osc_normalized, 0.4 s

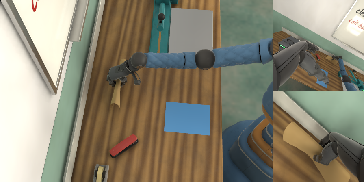R 610 -685 102, 1 -1 -100, 75 -66 1, 15, tips 17 28 123, 24 58 125, 6 61 124, -13 54 121. L 456 18 568, -25 -83 -49, -97 24 9, 96, tips 17 13 122, 29 -106 124, 6 -107 125, -18 -107 121. Camera 1002 -20 1515, -28 -36 -89, -78 63 -2

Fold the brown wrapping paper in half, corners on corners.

[0.001, -0.001, -0.026, 0.000, 0.000, 0.000, 0.81, -0.001, 0.031, -0.006, 0.000, -0.022, -0.007, 0.000, -0.013, 0.001, 0.000, 0.000, 0.000, 0.000, 0.000, 0.000, 0.000, 0.000, 0.000, -1.00, 0.000, 0.000, 0.000, 0.000, 0.000, 0.000, 0.000, 0.000, 0.000, 0.000, 0.000, 0.000]
